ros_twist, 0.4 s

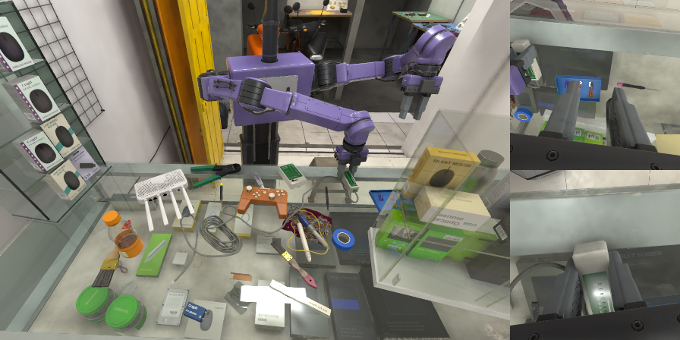R 462 195 1018, 1 6 -100, 11 99 6, 31. L 435 386 1223, 24 -9 -97, 34 94 0, 34. Base. Camera 1011 -256 1608, -73 15 -67, 20 98 -1

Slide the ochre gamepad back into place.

right_twist: {linear: {x: 0.001, y: -0.015, z: -0.005}, angular: {x: -0.08, y: 0.02, z: -0.01}}
right_gripper: {position: 0.000}
left_twist: {linear: {x: 0.000, y: 0.000, z: 0.000}, angular: {x: 0.00, y: 0.00, z: 0.00}}
left_gripper: {position: 0.034}
cmd_vel: {linear: {x: 0.000, y: 0.000}, angular: {z: 0.000}}
